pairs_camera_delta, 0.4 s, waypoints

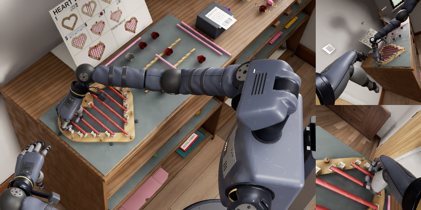R -315 75 1864, -2 58 81, -66 60 -45, 6, tips 17 32 106, 18 63 108, 6 43 74, -10 40 66, -21 39 60. L -345 186 1508, 3 18 98, -10 98 -18, 96, tips 15 12 123, 21 -106 124, 4 -106 125, -13 -107 122, -28 -104 102. Camera 1621, 5 -56 -83

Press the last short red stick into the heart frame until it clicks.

R: position x=+1 y=+0 z=+0 rotation rx=+0.0 ry=+0.0 rz=+0.0 grip=-4 thumb thumb_x=+0 thumb_y=+4 thumb_z=+0 index index_x=+1 index_y=-5 index_z=+0 middle middle_x=+0 middle_y=+1 middle_z=+0 ring ring_x=+0 ring_y=+0 ring_z=+0 little little_x=+0 little_y=+0 little_z=+0 | L: position x=+0 y=+0 z=+0
